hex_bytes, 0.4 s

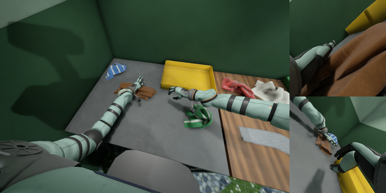R 155 525 379, -33 90 29, -67 -44 60, 26, tips 12 20 104, 18 59 105, 4 59 105. L -49 617 523, 29 86 42, -22 48 -85, 25, tips 46 -87 63, 22 -120 81, 3 -129 86. Base. Head 14 49. Camera 1382, -2 81 58, 100 3 0

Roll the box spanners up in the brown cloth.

800800800800800800AD68008008008008008008008008007FA81D835800800800B01800800800800800800800800800800800800800800
